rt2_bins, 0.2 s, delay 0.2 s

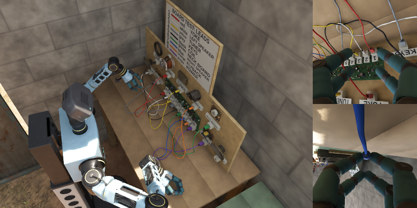R 441 -293 54, 55 -62 -56, 74 67 0, 8, tips 18 -9 131, 19 15 132, -19 6 130, -19 -7 131. L 425 398 174, 59 -19 -78, 31 95 0, 39, tips 19 28 131, 19 -28 131, -19 -28 131, -19 28 131. Base. Camera 169 -757 1318, 21 63 -75, 95 -31 0

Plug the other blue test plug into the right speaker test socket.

0 128 128 128 128 128 128 255 128 128 128 128 128 128 128 128 128 128 128 128 128 128 128 128 128 128 165 128 128 128 128 128 128 128 128 128 128 128 128 128 128 128
